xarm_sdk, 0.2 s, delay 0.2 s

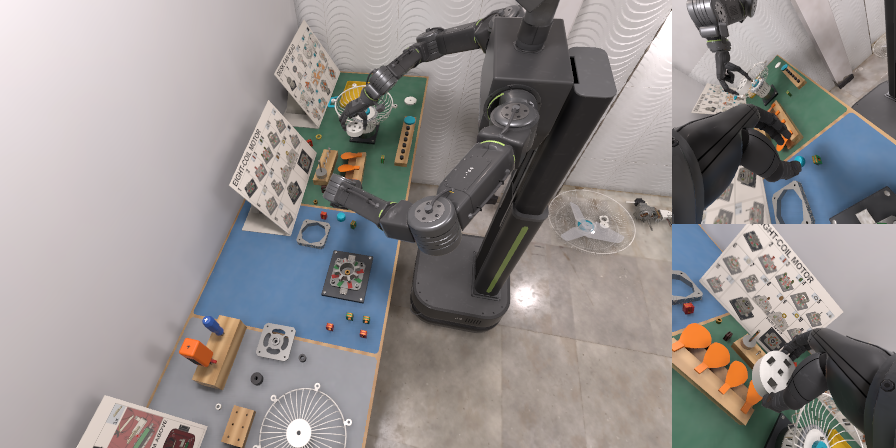R 509 -79 224, 1 0 -100, 98 17 1, 53, tips 13 6 105, 20 72 105, 5 71 105, -8 36 47, -18 35 43. L 437 249 219, 1 -2 -100, 0 100 -2, 32, tips 13 -17 104, 20 -62 105, 5 -61 105, -8 -34 56, -18 -33 50. Base. Camera 245 929 1127, 21 -53 -82, -97 -24 -9
right.set_servo_cartesian([508.6, -78.9, 223.8, 179.3, 0.3, 99.9])
right.set_gripper_position(563)
right.move_thumb(12.6, 5.9, 104.5)
right.move_index(19.7, 72.3, 105.1)
right.move_middle(5.0, 71.4, 105.0)
right.move_ring(-8.2, 36.1, 47.2)
right.move_little(-18.5, 34.6, 43.2)
left.set_servo_cartesian([437.3, 248.7, 218.6, -179.0, 0.4, -179.7])
left.set_gripper_position(335)
left.move_thumb(12.6, -17.2, 104.3)
left.move_index(19.7, -61.8, 105.1)
left.move_middle(4.9, -61.3, 105.5)
left.move_ring(-8.1, -33.9, 55.7)
left.move_little(-17.8, -33.0, 50.2)
base.move(0.0, 0.0, 0.0)

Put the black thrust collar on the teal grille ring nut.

right.set_servo_cartesian([511.3, -82.0, 222.3, 179.3, 0.2, 99.9])
right.set_gripper_position(408)
right.move_thumb(14.0, 25.9, 102.5)
right.move_index(18.8, 62.1, 104.4)
right.move_middle(5.1, 62.1, 103.1)
right.move_ring(-8.3, 35.8, 47.3)
right.move_little(-18.2, 34.6, 43.3)
left.set_servo_cartesian([439.8, 245.8, 218.2, -179.2, 0.2, -179.7])
left.set_gripper_position(337)
left.move_thumb(12.7, -17.1, 104.3)
left.move_index(19.9, -62.4, 105.1)
left.move_middle(4.9, -61.2, 105.5)
left.move_ring(-8.9, -34.0, 55.3)
left.move_little(-17.5, -32.9, 49.4)
base.move(-10.8, 11.3, 0.0)
